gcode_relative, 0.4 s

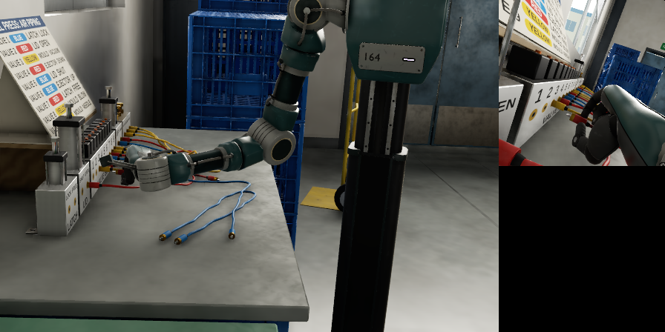R 135 -607 45, -40 -59 -70, -71 -29 64, 0, tips 18 36 105, 18 57 108, 7 45 63, -10 43 56, -22 41 51. Base. Camera 1370 104 492, -92 -28 -28, -31 95 5

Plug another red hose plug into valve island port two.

G91 G1 X4.4 Y-11.5 Z-2.2 A0.0 B0.0 C0.0 S0.0
M100 (thumb) -0.4 -2.4 3.0
M100 (index) -0.5 2.8 2.2
